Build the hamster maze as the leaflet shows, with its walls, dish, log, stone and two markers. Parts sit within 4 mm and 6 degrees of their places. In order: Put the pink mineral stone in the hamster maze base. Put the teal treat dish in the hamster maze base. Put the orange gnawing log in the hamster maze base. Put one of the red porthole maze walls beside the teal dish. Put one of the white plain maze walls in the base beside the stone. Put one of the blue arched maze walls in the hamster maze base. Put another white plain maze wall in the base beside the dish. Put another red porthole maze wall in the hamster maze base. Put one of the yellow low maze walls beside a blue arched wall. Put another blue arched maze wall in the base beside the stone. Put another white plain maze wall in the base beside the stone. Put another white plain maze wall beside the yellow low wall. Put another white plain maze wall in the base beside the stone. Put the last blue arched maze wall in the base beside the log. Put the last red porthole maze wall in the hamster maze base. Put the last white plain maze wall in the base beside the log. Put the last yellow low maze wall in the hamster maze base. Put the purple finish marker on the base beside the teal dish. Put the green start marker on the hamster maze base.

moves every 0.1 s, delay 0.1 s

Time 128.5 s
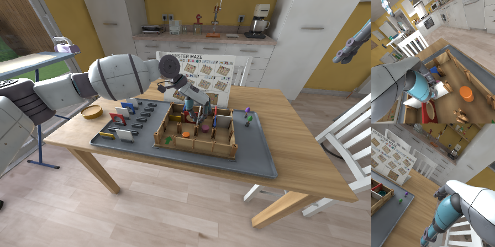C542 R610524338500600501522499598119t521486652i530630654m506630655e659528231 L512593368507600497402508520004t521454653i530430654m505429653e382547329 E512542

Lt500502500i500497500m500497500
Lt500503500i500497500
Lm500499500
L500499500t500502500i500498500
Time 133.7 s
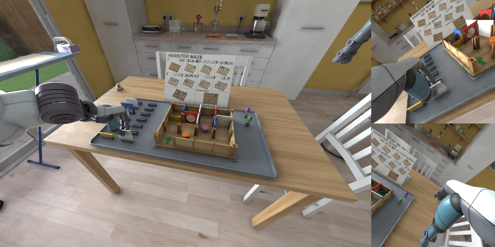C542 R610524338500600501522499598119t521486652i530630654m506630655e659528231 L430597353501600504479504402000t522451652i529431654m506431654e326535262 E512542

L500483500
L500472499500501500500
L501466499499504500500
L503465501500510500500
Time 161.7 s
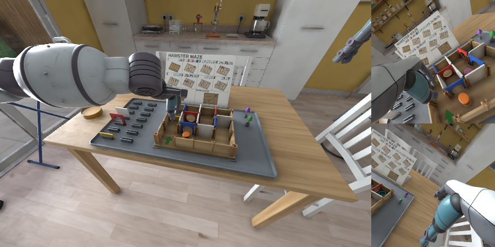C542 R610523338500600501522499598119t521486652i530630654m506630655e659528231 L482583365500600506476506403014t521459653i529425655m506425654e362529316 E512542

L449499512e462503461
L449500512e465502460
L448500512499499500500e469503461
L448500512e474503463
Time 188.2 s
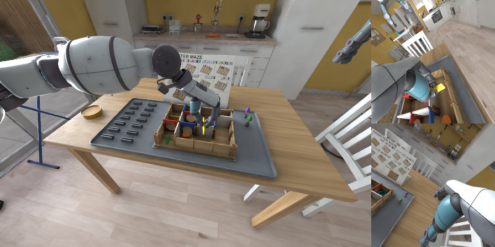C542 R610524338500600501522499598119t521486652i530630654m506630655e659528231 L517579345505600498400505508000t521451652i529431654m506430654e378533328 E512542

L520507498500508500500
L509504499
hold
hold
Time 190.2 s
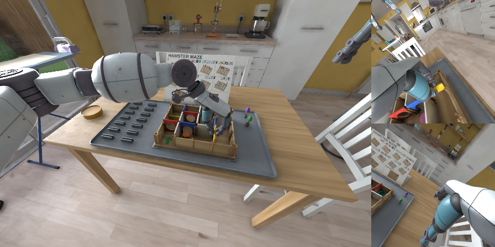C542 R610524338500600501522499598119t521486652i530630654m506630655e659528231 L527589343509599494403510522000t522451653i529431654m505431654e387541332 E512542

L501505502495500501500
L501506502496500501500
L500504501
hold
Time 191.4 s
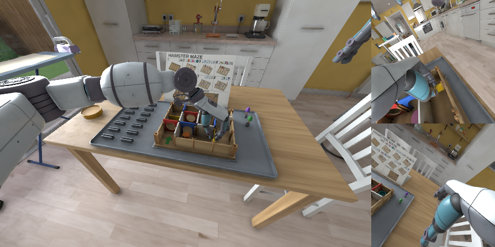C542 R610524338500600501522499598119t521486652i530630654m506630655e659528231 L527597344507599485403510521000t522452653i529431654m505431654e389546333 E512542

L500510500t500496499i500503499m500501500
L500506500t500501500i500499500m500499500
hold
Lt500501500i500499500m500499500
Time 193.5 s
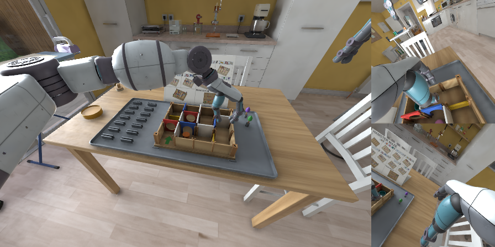C542 R610524338500600500522500598119t521486652i530630654m506630655e659528231 L541583357506599489400506506030t521467653i529417655m505417655e402535339 E512542

L538500535503488502500e540490510
L538500535503488502500e540489508
L537500535504488502500e542490507
L537500535504488502500e543490505
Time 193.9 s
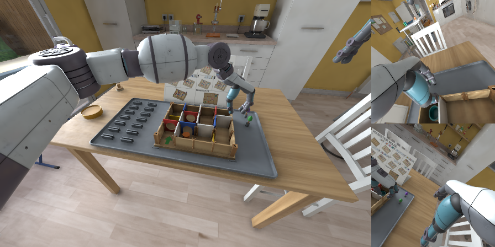C542 R610523338500600500522500598119t521486652i530630654m506630655e659528231 L557582372504600492401503489030t521468653i529417655m505417655e420530343 E512542

L538501535504489501500e543490503
L537502535504489501500e546492502
L534507532503489502500e544496500
L529510528503490502500e540500499
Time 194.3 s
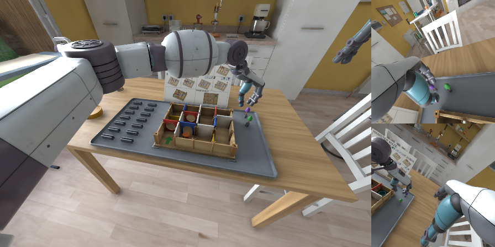C541 R610524338500600500522500598119t521486652i530630654m506630655e659528231 L573583387502600496404500473030t521468653i529417655m505417655e440527345 E512542

L519514519503493501500e527502499
L510514510503495500500
L503509504502497500500
hold
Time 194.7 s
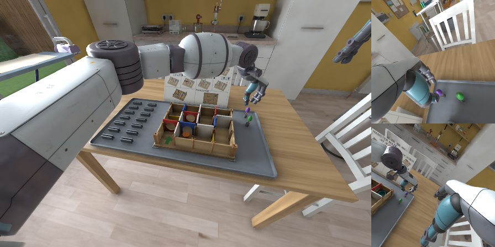C542 R610524338500600501522500598119t521486652i530630654m506630655e659528231 L582587395500600498407499462030t521468653i529417655m505417655e452527344 E512542

L500501500
hold
hold
hold
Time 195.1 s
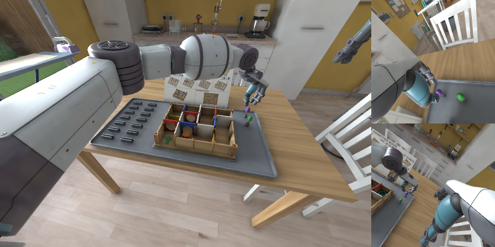C542 R610524338500600501522499598119t521486652i530630654m506630655e659528231 L583588395500600499408499461030t521468653i529417655m505417655e453528344 E512542

L500508500
L501516501
L501521501
L500521501t500498500i500503500m500502500
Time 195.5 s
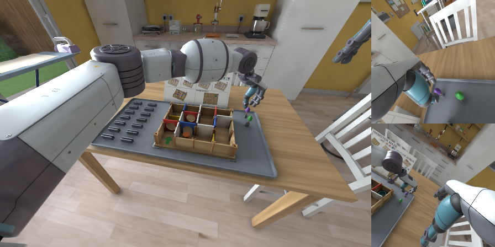C541 R610524338500600501522499598119t521486652i530630654m506630655e659528231 L583593396500600499408499461030t521468653i529417655m505417655e453530344 E512542

L500518500t501497499i500503499
L500514499t501493499i500505499m500503499e501504500
L500507500t501500500i500501500m500501500
Lt500497500i500503500m500502499
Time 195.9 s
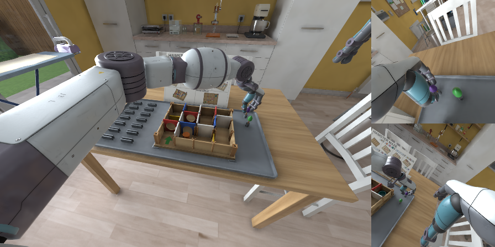C542 R610524338500600501522499598119t521486652i530630654m506630655e659528231 L583600395500600499408499461023t522463652i529421654m505419654e453534344 E512542

Lt500494499i500504499m501503499
Lt499501501i500501500m500502500
Lt500499501i500503501m500504501
Lt500504501i500498501
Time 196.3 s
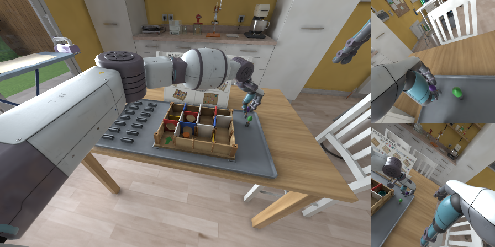C542 R610524338500600501522499598119t521486652i530630654m506630655e659528231 L583600396500600499408499461019t522462653i529423654m506422654e453534344 E512542

Lm500505500
Lt500502500m500506500
Lm500506500
Lm500505500
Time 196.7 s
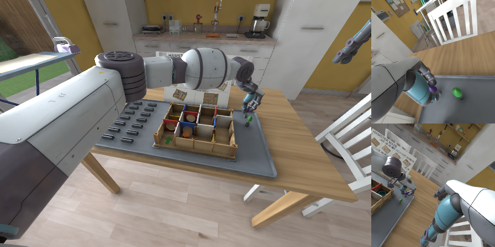C542 R610524338500600501522499598119t521486652i530630654m506630655e659528231 L583600396500600499408499461019t522464653i529421655m506428655e453534344 E512542

Lm500506500
Lt500498500i500501500m500501500
Lt500494499i500504499m500501499
Lt501490498i500507498m500502498
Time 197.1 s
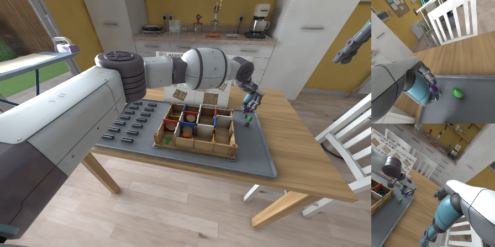C542 R610524338500600501522499598119t521486652i530630654m506630655e659528231 L583600396500600499408499461016t522464653i529422655m506432655e453534344 E512542

Lt500494499i500504499m500502499
Li500504499
Lt501494499i500505499
Lt501493498i500506498
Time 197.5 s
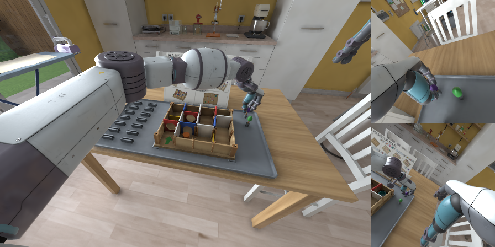C542 R610524338500600501522499598119t521486652i530630654m506630655e659528231 L583600396500600499408499461012t521461653i530423654m505433654e453534344 E512542

hold
Lt501492498i500507498m501503499
L500499500
L500496500t501492498i500508498
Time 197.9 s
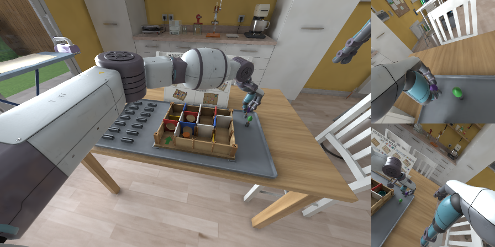C542 R610524338500600501522499598119t521486652i530630654m506630655e659528231 L583600396500600499408499461011t521460653i530423654m506434654e453534344 E512542

L500491500t501491498
L500484500
L500480500
L500480499
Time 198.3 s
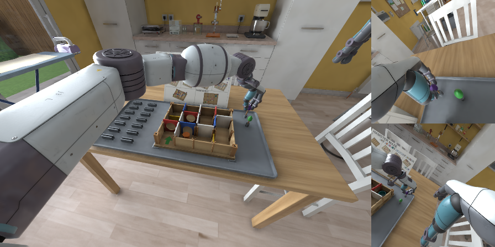C542 R610524338500600501522499598119t521486652i530630654m506630655e659528231 L583595396500600499408500461011t521460653i530424654m506434654e453532344 E512542

L500484499
L500491500t502491498
Li499508498
Lt502490497
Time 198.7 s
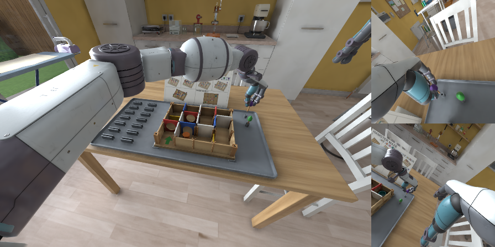C541 R610524338500600501522499598119t521486652i530630654m506630655e659528231 L583590396500600499408499461011t522460653i530424654m506434654e453529344 E512542

hold
L500498500i499509497
L500492500e501493500
L500484500t501490497i500510497e499487499
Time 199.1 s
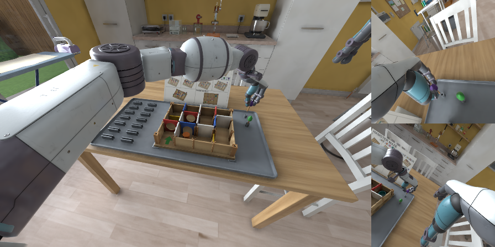C542 R610524338500600501522499598119t521486652i530630654m506630655e659528231 L583589395500600499408499461010t522460653i530423655m506434654e453529344 E512542

L499475500
L496470499499500500500
L487471497
L477478495498500499500
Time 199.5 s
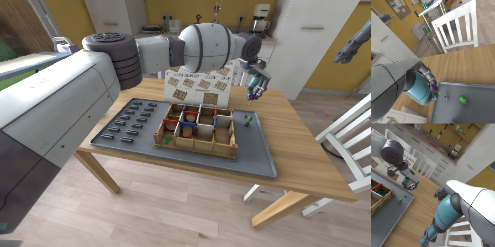C542 R610524338500600501522499598119t521486652i530630654m506630655e659528231 L582578395500600499408499461010t522460653i530424655m506435654e452523344 E512542

L465487492497500499500e463494501
L456494490497500499500e454496500
L456502490497500499500e453499498
L462508491
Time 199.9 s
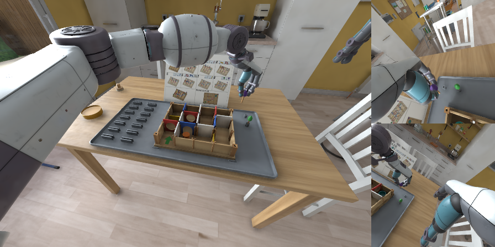C542 R610523338500600501522499598119t521486652i530630654m506630655e659528231 L566573392501600496408500461010t522460653i530424655m506435654e437520344 E512542

L476513494497501500500
L488515497
L496510499t502489497
L499503500
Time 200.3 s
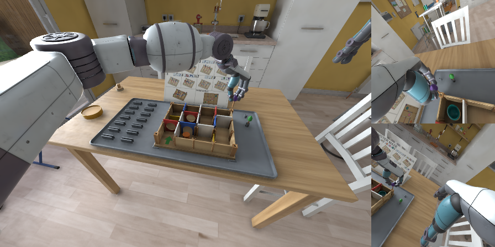C542 R610524338500600501522499598119t521486652i530630654m506630655e659528231 L557578389502600493408499462010t522460653i530424655m506435654e425523343 E512542

hold
hold
L500503500
L500506500
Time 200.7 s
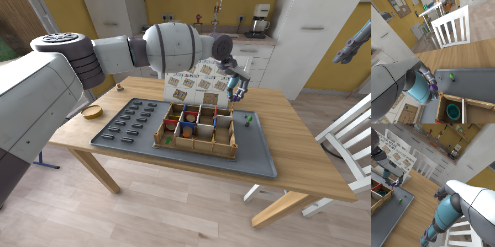C541 R610524338500600501522499598119t521486652i530630654m506630655e659528231 L557578389502600493408499462010t522460653i530424655m506435654e425524343 E512542

L499507500
L499506500
L500506500
L500505500
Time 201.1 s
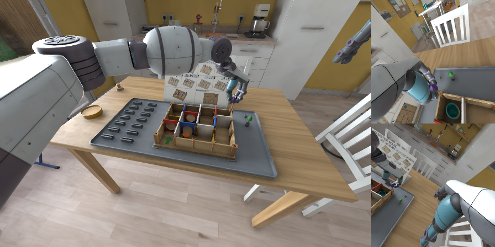C542 R610524338500600501522499598119t521486652i530630654m506630655e659528231 L557581389502600493408499462010t522460653i530424655m506435654e424525343 E512542

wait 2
L500500500
hold
L500501500
L500504500t503489498i499510497
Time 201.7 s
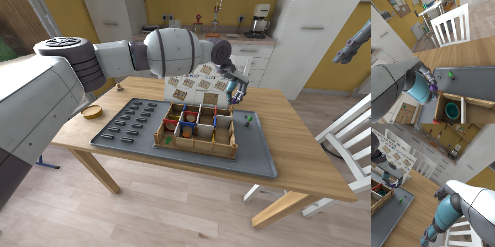C542 R610524338500600501522499598119t521486652i530630654m506630655e659528231 L557582389502600493408499462010t522460653i530424655m506435654e424526343 E512542

L500508500t502492498i499507498m500501500
L500509500t501497499i500503499
L500507500t499500500i501500500m500499500e500500500
L500504500t500501500i500499500
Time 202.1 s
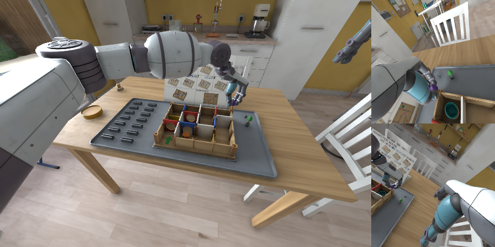C542 R610524338500600501522499598119t521486652i530630654m506630655e659528231 L557585389502600493408499462011t522460653i530423655m506435654e424527344 E512542

Li500499500m500498500
Lt500501500i500499500m500498500
Lt500503500i500497500m500496500
Lt500507499i500493499m500491500
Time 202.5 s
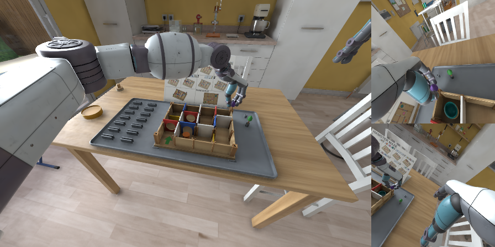C542 R610524338500600501522499598119t521486652i530630654m506630655e659528231 L557586389502600493408499462014t522462653i531421655m506433654e424527344 E512542

Lt500507500i499493500m500487501
Lt500504500i499496500m500487501
Li499500500
L500495500t500499500i500502500
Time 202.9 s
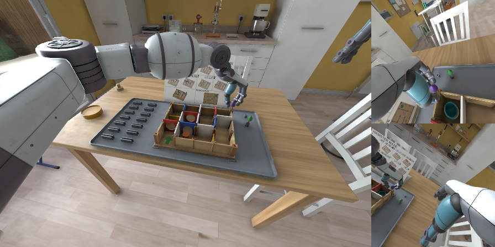C542 R610524338500600501522499598119t521486652i530630654m506630655e659528231 L557586389502600493408499462030t522468653i530415655m506420655e424527344 E512542

L500488500
L501481499
L502477499
L509478495501500500500e505485499
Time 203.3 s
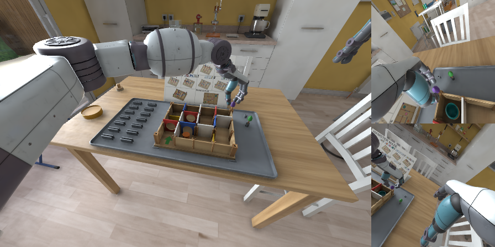C542 R610524338500600501522500598119t521486652i530630654m506630655e659528231 L557581389502600493408499462031t522467653i530417655m506417655e424525343 E512542

L518483490
L528490485502500501500
L535497481
L536506481502500501500e529493501
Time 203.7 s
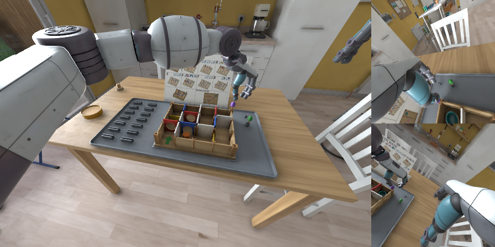C541 R610523338500600501522499598119t521486652i530630654m506630655e659528231 L564574386502600495408499462030t522467653i530417655m506417655e430520344 E512542

L530514484502500501500
L522522488502500501500
L514529492502500500500
L508528496502500500500
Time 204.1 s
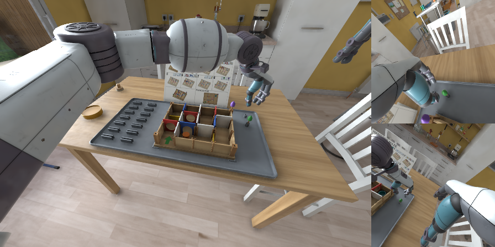C541 R610523338500600501522499598119t521486652i530630654m506630655e659528231 L576579379499600497408499462030t522467653i530417655m506417655e441519344 E512542

L503522498e504507501
L501512499
hold
L500500500
